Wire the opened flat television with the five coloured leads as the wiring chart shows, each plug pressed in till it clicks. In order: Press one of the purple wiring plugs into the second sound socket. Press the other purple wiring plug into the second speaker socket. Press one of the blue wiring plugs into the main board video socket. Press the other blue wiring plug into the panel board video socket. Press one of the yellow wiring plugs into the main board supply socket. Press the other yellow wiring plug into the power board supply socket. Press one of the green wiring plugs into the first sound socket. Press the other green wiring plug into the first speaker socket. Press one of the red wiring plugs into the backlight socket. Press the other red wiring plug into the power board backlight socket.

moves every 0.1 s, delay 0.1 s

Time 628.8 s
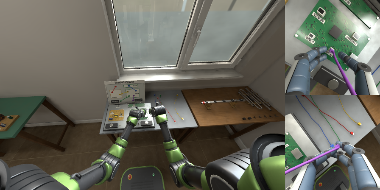C548 R536689365543585530586472456000t500503639i512517650m488498642e550656259 L494710371489595528581492558028t500523645i512478647m488478647e454652265

hold
L498499499501499500500t500496500i500505499m500504500
L497499499501498500500m500505500
Lt500499500i500502500m500501500
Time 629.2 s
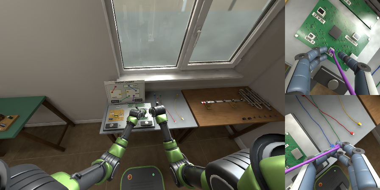C548 R536689365543585530586472456000t500503639i512517650m488498642e550656259 L494710371489595529580492559022t500520645i512481646m488481647e454652265

Lt500493498i500506499m500505499
Lt500498500i500502500m500501500
Lt500494499i500504499m500505499
Lt500502501i500499500m500500501
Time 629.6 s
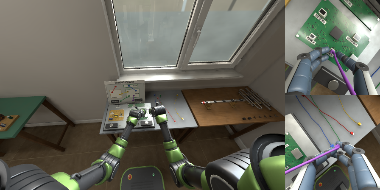C548 R536689365543585530586472456000t500503639i512517650m488498642e550656259 L493710371488595529580492560015t500516645i512484646m488484647e454652265

Lt500502501
Lt500498501i500503501m500503501
Lm500506500
Lt500495500i500504500m500506499
Lt500495500i500505500m500506500
Lt500495500i500505500m500506500
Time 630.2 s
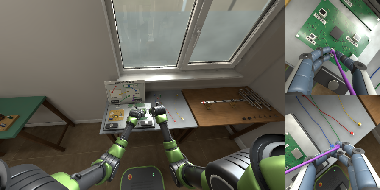C548 R536689365543585530586472456000t500503639i512517650m488498642e550656259 L493710371488595529580492560008t500513646i512487647m488489647e454652265

Lt500497500i500502500m500505500
Lt500494497i500505498m500504498
Lt500483490i500514493m500512493
Lt500473483i500523488m500519489
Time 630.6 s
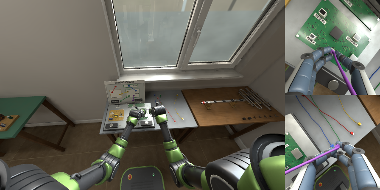C548 R536689365543585530586472456000t500503639i512517650m488498642e550656259 L493709371488595529580492560002t500511646i512489647m488494646e454652265

Lt500472482i500525486m500518489
Lt500474484i500526486m500514492
Lt500475485
hold
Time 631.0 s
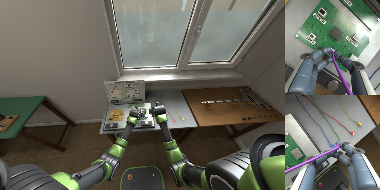C548 R536689365543585530586472456000t500503639i512517650m488498642e550656259 L493710371488595529580492560000t500507643i512489647m488503642e454652264

hold
L499497499
L499496499
L499494499
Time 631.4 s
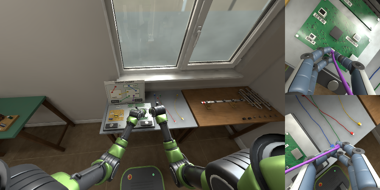C548 R536689365543585530586472456000t500503639i512517650m488498642e550656259 L493710371488595529580492560000t500507643i512489647m488503642e454652264

L499493499
L500492499
L500491499i500527485
L500490499
